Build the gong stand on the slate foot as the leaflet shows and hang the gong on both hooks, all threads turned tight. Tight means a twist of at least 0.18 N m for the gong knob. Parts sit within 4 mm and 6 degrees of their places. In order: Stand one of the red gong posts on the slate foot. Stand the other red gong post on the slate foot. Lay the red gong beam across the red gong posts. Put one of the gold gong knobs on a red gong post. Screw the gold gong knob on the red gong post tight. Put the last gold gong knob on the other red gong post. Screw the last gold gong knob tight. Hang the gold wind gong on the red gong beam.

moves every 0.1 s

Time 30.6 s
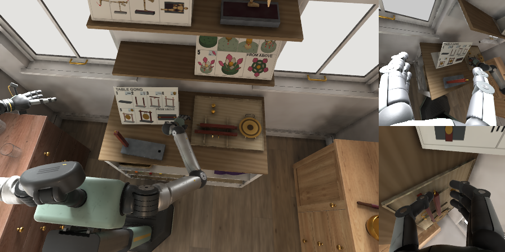C566 R495845405546575548502445584033t500474645i523524647m500524647r477524647e510797300 L315743394557557559582458461126t500576645i523426647m500426647r477426647e251732286

R548501511483506490500
R550501508481506492500
R549502503478505496500
R549503500476504500500e482484539
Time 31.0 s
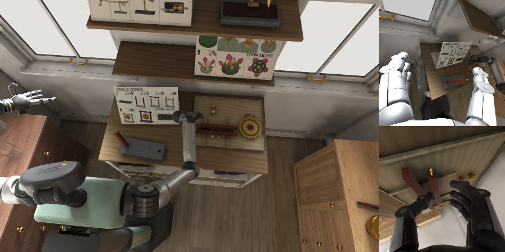C566 R517846407556580520504473596033t500474645i523524647m500525647r477524647e501798312 L315743394557557559582458461126t500576645i523426647m500426647r477426647e251732286

R546506497475503505500e488472543
R542506496477503507500e494466540
R525504495485502505500
hold
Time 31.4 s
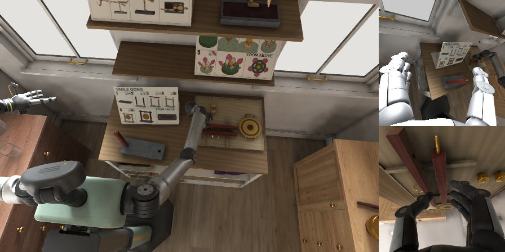C566 R531848406550586495509501600033t500474645i523524647m500525647r477524647e497787327 L315743395557557559582458461126t500576645i523426647m500426647r477426647e251732286

hold
hold
hold
hold
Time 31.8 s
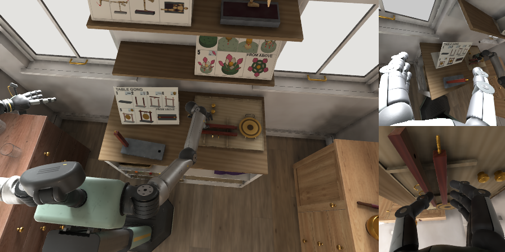C566 R531848405550586495509500600033t500474645i523524647m500525647r477524647e497787327 L315743394557557559582458461126t500576645i523426647m500426647r477426647e251732286

R501500499
hold
hold
hold
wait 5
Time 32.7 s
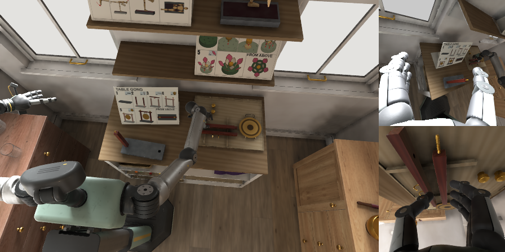C566 R531848406550586496509500600033t500474645i523524647m500525647r477524647e497787327 L315743394557557559582458461126t500576645i523426647m500426647r477426647e251732286

R506512500
R511524500500499501500
R513525499
R511518500
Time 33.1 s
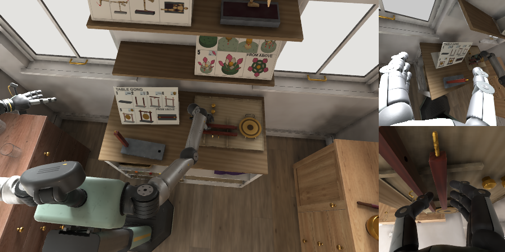C566 R535856406550587495508501600033t500474645i523524647m500525647r477524647e499785327 L315743394557557559582458461126t500576645i523426647m500426647r477426647e251732286

R509515499
R507511498
R504506498
hold
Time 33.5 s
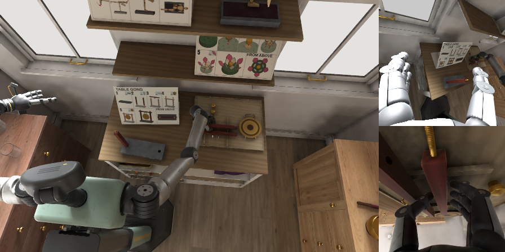C566 R538862406550587496508500600033t500474645i523524647m500525647r477524647e499784328 L315743394557557559582458461126t500576645i523426647m500426647r477426647e251732286

hold
Rt500502500i500498500m500498500r500498500
Rt500505500i500495500m500495500r500495500
Rt500505500i500495500r500495500
Rt500505500i500495500m500495500r500495500
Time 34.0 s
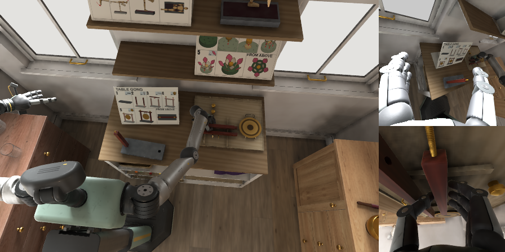C566 R538862406550587496508500600025t500478645i523520647m500520647r477520647e499784328 L315743394557557559582458461126t500576645i523426647m500426647r477426647e251732286

Rt500505500i500495500m500495500r500495500
Rt500505500i500495500m500495500r500495500
Rt500501500i500499500m500499500r500499500
Rt500512496i500494498m500495498r500494498
Rt500523489i500488495m500489495r500489495
Rt500530483i500484493m500484493r500484493
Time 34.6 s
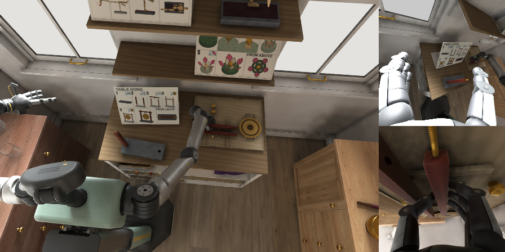C566 R538862406550587496508500600018t500481645i523517647m500517646r477517646e499784328 L315743394557557559582458461126t500576645i523426647m500426647r477426647e251732286

R501498499t500529485m500485494
R500492499i500483494m500484494r500484494
R500485498
R500473498
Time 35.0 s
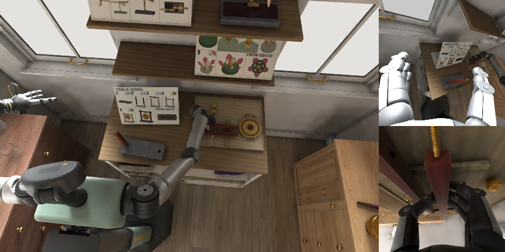C566 R538858406550587496508500600018t500482644i523517647m500517646r477517646e500784327 L315743394557557559582458461126t500576645i523426647m500426647r477426647e251732286

R500462498
R500456498
R500458498500500500500
R500474499
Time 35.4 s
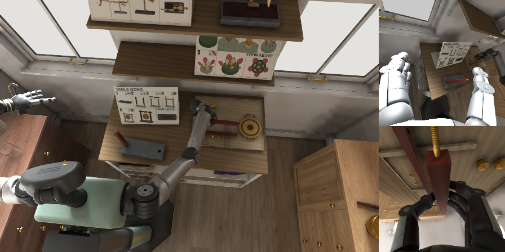C566 R538840406550587497508499600018t500482644i523517647m500517646r477517646e500784327 L315743394557557559582458461126t500576645i523426647m500426647r477426647e251732286

hold
hold
hold
R500498498
